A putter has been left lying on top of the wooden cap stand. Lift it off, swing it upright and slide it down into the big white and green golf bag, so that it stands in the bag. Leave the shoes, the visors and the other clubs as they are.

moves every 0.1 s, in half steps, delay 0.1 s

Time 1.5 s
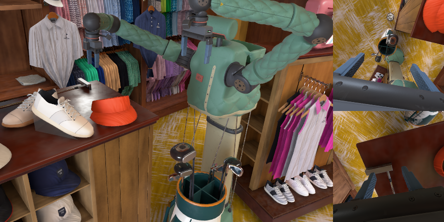C527 R412622605497600497568500426061e419591732 L534580521500600500433500574110e658548544

R453512474497500503500e496512454
R469506484
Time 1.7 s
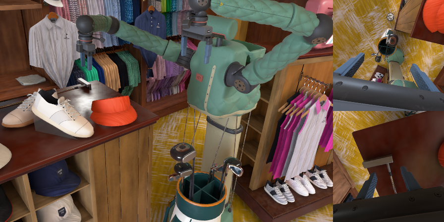C527 R403625600496600496567500426057e418592727 L534580521500600500433500574110e658548544

R485500494
R496498498
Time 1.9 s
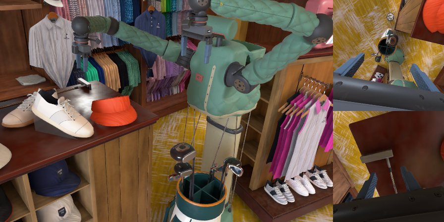C527 R400626599495600495567500426057e418592726 L534580521500600500433500574110e658548544

hold
hold
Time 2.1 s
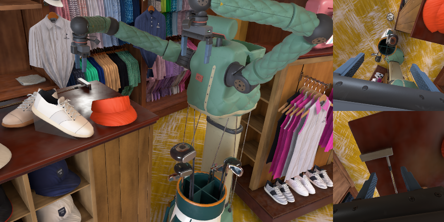C527 R400626598495600495567500426057e418592726 L534580521500600500433500574110e658548544

hold
hold
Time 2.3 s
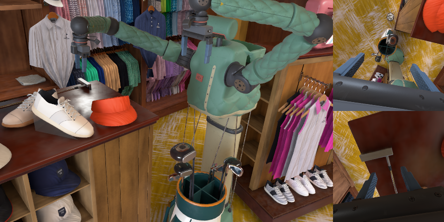C527 R400626598495600495567500426057e418592726 L534580521500600500433500574110e658548544

hold
R502496506
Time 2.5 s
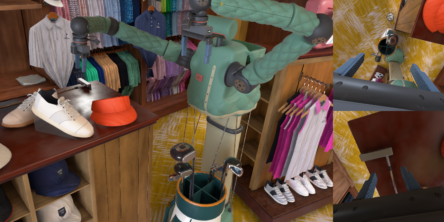C527 R400626598495600495567500426057e418592726 L534580521500600500433500574110e658548544

R504494507
hold
